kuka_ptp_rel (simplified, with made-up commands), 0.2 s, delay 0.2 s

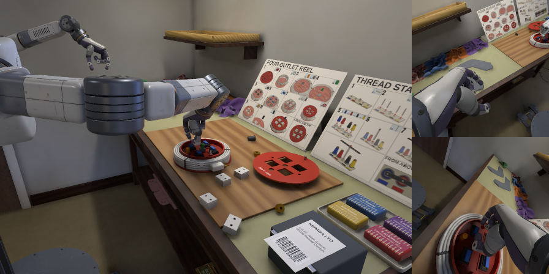R joints 92 57 -100 86 127 -62 -66, 556 -252 860, 1 4 -100, 11 99 4, 12, tips 18 27 106, 17 66 108, 7 44 71, -10 40 61, -22 40 56. L joints 69 96 -49 116 114 -68 16, 422 360 1030, -10 -36 -93, -97 23 2, 27, tips 15 -14 124, 21 -77 125, 6 -34 76, -9 -32 67, -20 -34 61. Torso joints 588. Base. Camera 162 -966 1225, 49 78 -39, 85 -53 0

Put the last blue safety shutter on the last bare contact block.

R: PTP_REL {A1 -0.13, A2 -0.58, A3 0.17, A4 -1.01, A5 0.19, A6 -0.31, A7 -0.33}
R: GRIP(5.8)
R: SET_thumb({thumb_x 0.0, thumb_y 5.0, thumb_z 0.0})
R: SET_index({index_x 1.1, index_y -5.0, index_z 0.0})
R: SET_ring({ring_x -0.2, ring_y 0.5, ring_z 1.2})
R: SET_little({little_x 1.0, little_y 0.0, little_z 1.4})
L: GRIP(26.9)
